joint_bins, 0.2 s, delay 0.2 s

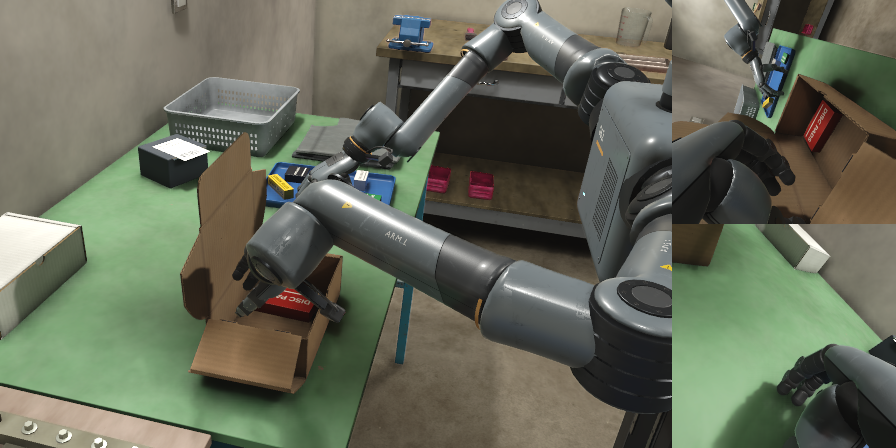R joints 93 80 -125 111 48 -17 62, 595 -267 880, 0 0 -100, 94 35 0, 68, tips 17 5 123, 27 88 125, 6 89 125, -16 89 121. L joints 49 85 -46 107 122 -46 -82, 606 247 1011, 53 -10 -84, 6 100 -7, 31, tips 17 -23 123, 26 -70 125, 6 -71 124, -15 -71 121. Torso joints 644. Base. Camera 380 963 1548, 14 -86 -49, -98 -18 5

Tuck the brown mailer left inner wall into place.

129 128 126 125 134 131 124 180 128 128 128 128 128 128 128 128 128 128 128 128 128 128 128 128 128 128 128 82 128 128 128 128 128 128 128 128 128 128 128 128 128 128 128 128
